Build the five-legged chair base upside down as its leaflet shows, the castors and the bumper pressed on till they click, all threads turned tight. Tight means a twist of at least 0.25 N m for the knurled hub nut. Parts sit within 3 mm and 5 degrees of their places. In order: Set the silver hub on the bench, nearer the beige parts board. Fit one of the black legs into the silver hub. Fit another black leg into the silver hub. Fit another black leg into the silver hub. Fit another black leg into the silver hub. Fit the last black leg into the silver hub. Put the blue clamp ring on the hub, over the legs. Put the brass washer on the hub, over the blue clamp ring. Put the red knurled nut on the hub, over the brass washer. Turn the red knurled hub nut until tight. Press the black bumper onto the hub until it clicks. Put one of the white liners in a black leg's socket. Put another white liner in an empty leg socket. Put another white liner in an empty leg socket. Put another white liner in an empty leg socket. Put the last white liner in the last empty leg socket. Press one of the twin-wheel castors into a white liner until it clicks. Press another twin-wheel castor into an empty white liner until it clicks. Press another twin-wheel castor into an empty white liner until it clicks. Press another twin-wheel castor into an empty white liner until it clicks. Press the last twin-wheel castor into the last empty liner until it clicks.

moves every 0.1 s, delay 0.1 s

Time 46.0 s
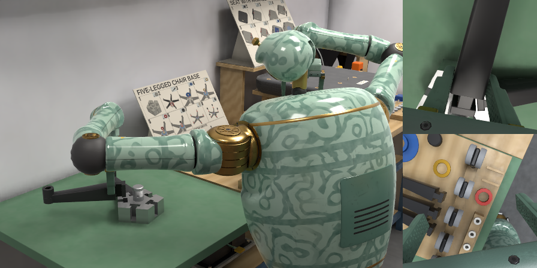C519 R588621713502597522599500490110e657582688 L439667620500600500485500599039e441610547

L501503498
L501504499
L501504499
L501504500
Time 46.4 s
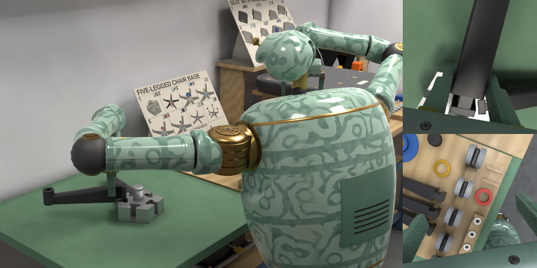C519 R588621713502597522599500490110e657582688 L439669619499600499484500599039e441611547

L501503500
L502503500
L501503499
L500504499
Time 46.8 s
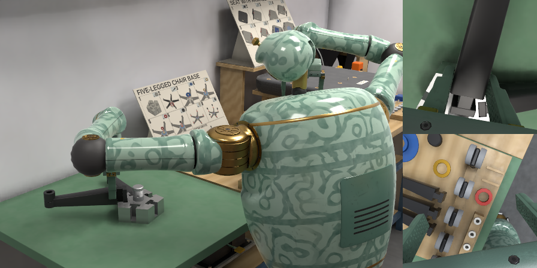C519 R588621713502597522599500490110e657582688 L440671619499600499484500599039e441611547

L500503500
L500501500
hold
hold
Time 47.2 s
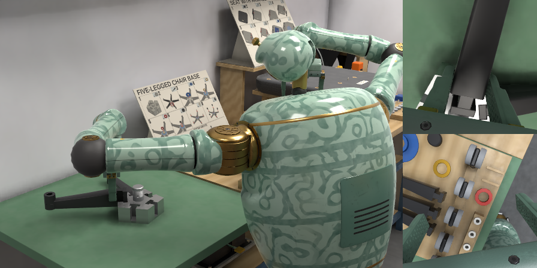C519 R588621713502597522599500490110e657582688 L440672620499600499484500599039e441612547

L500504499e500498501
L500510499
L500514499
L500514499
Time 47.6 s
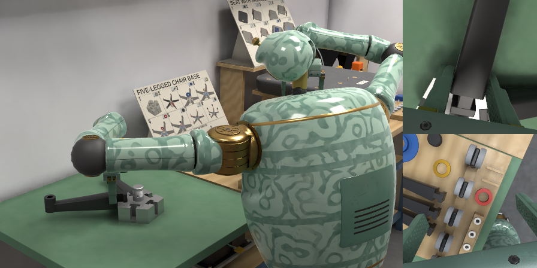C519 R588621713502597522599500490110e657582688 L440676619499600499484500599039e441612547

L499512500
L499509500
L500506499
L500503499
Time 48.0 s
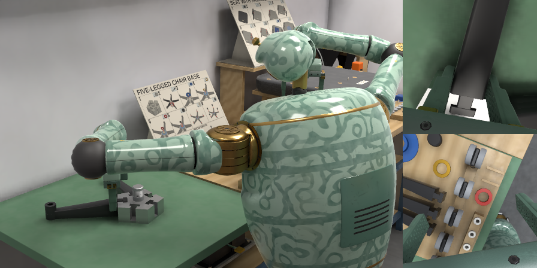C519 R588621713502597522599500490110e657582688 L440681619499600499484500599039e441614548

hold
hold
hold
L500501500500500500510
L500501500500500500508
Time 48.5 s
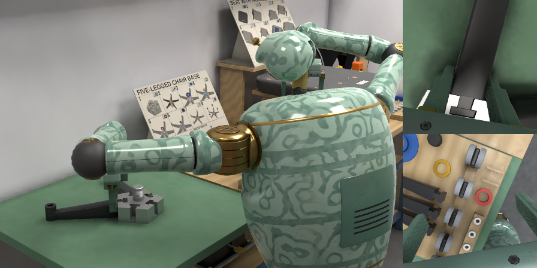C519 R588621713502597522599500490110e657582688 L440681619499600499484500599049e441614548

hold
hold
L500492499
L500480499
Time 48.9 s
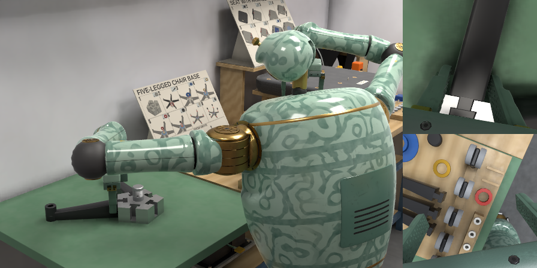C519 R588621713502597522599500490110e657582688 L440680619499600499484500599047e441614548

L501468500
L501459500
L501459500
L501465499
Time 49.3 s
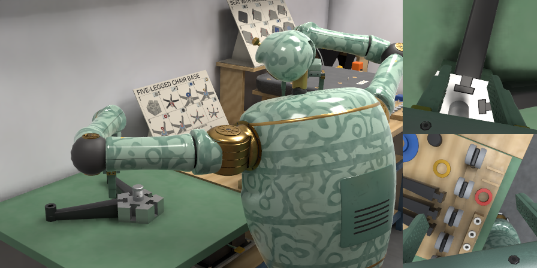C519 R588621713502597522599500489110e657582688 L440665619499600500484500599047e441609547

L501477499
hold
L500498500
hold
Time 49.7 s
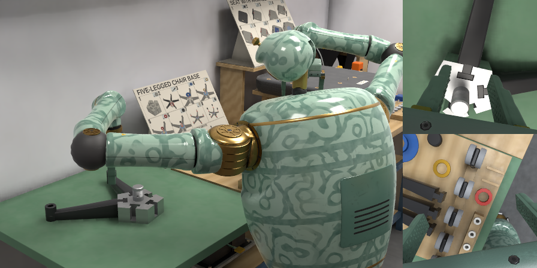C519 R588621713502597522599500490110e657582688 L440659619499600499484500599047e441607547

hold
B500498501
B500492505
L501499500 B500483511
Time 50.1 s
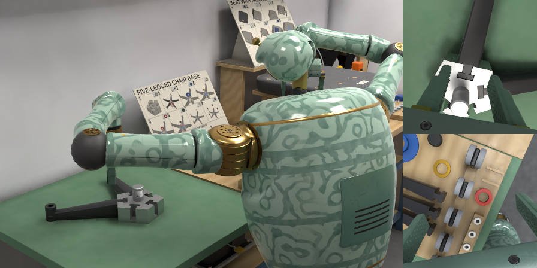C519 R588620714502597523600500490110e657582689 L440659619499600499484500599047e442607547

B501474517
B501465522
B502457527
B502450532
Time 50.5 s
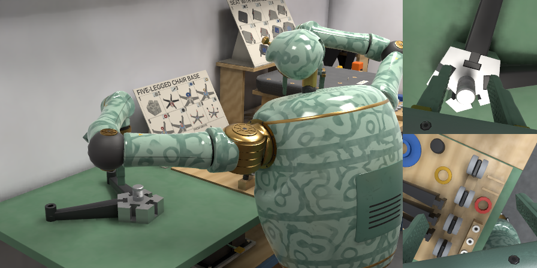C519 R590620722501597523600500496110e661582702 L449659618499600499477500597047e456607546

B502445535
B503439539
B503436540
B503435541
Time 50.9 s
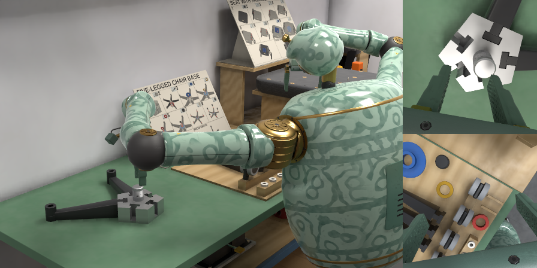C519 R594621737498597523600500508110e666582725 L465659618499600499467500594047e479607547

B503435541
B503437541
B503439539
B503441537
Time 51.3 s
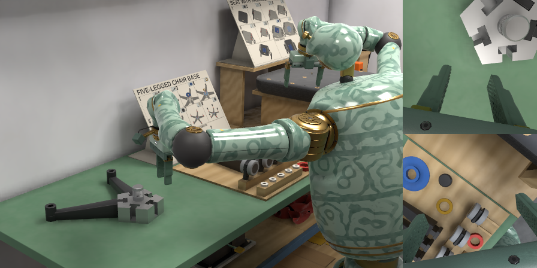C519 R595620754495597522598500520110e668582750 L481659620499600499455500590047e504607551

B503447533
B502455529
B501461525
B501470519
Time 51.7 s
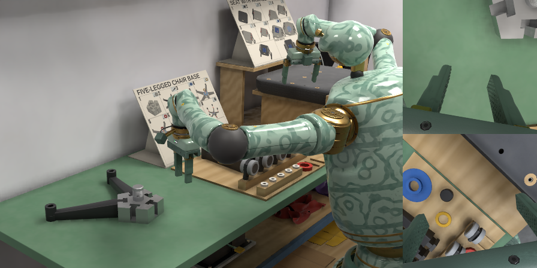C519 R594621766494597521596500528110e667582769 L493659623499600499448501585047e522607556

B501479513
B500488507
hold
hold
